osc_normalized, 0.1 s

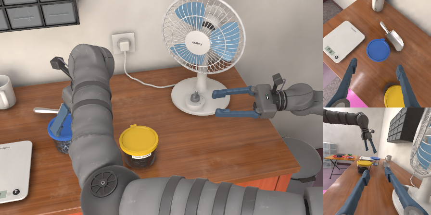R 539 -106 124, 66 75 0, 72 -63 31, 48. L 754 246 156, 45 1 -89, 1 -100 0, 124. Camera 82 585 801, 54 -53 -65, -71 -71 -1

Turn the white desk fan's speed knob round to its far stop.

[0.044, -0.038, -0.040, 0.060, 0.049, -0.087, 0.23, -0.092, -0.003, 0.028, 0.000, 0.000, 0.000, -1.00]
